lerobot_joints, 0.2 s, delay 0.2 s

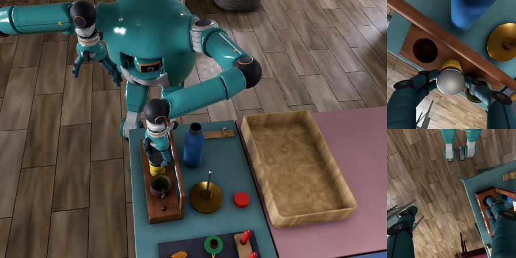R joints 135 63 -62 117 122 -103 1, 369 -93 292, 0 0 -100, 0 100 0, 126, tips 0 -75 146, 12 74 147, -12 74 147. L joints 128 62 -91 96 -74 82 109, 544 147 133, 0 -1 -100, 64 77 -1, 44, tips 0 31 145, 12 -30 147, -12 -31 147. Torso joints 352. Base. Camera 1151 300 1069, -63 -4 -78, -15 99 6
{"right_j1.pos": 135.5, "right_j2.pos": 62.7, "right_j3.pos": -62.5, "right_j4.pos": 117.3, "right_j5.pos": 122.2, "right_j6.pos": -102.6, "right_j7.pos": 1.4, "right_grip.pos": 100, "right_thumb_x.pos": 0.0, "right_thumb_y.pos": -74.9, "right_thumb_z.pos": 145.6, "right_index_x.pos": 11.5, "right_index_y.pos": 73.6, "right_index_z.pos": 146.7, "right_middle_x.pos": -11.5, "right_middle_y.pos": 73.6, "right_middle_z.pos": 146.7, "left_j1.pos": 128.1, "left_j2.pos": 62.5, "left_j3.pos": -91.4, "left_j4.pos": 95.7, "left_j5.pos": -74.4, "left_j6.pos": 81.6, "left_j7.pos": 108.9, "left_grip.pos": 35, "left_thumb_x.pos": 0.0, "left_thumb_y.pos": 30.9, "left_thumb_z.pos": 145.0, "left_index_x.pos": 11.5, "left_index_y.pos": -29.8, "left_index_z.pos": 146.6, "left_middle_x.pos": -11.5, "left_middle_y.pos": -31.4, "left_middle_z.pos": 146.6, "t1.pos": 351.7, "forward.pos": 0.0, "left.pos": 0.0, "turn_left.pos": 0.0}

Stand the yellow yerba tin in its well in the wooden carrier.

{"right_j1.pos": 135.4, "right_j2.pos": 62.7, "right_j3.pos": -62.5, "right_j4.pos": 117.3, "right_j5.pos": 122.2, "right_j6.pos": -102.6, "right_j7.pos": 1.3, "right_grip.pos": 100, "right_thumb_x.pos": 0.0, "right_thumb_y.pos": -74.9, "right_thumb_z.pos": 145.6, "right_index_x.pos": 11.5, "right_index_y.pos": 73.6, "right_index_z.pos": 146.8, "right_middle_x.pos": -11.5, "right_middle_y.pos": 73.6, "right_middle_z.pos": 146.8, "left_j1.pos": 127.1, "left_j2.pos": 62.2, "left_j3.pos": -91.7, "left_j4.pos": 95.9, "left_j5.pos": -75.3, "left_j6.pos": 80.5, "left_j7.pos": 109.1, "left_grip.pos": 23, "left_thumb_x.pos": 0.0, "left_thumb_y.pos": 8.4, "left_thumb_z.pos": 138.4, "left_index_x.pos": 11.5, "left_index_y.pos": -12.2, "left_index_z.pos": 142.5, "left_middle_x.pos": -11.5, "left_middle_y.pos": -11.7, "left_middle_z.pos": 141.8, "t1.pos": 351.7, "forward.pos": 0.0, "left.pos": 0.0, "turn_left.pos": 0.0}
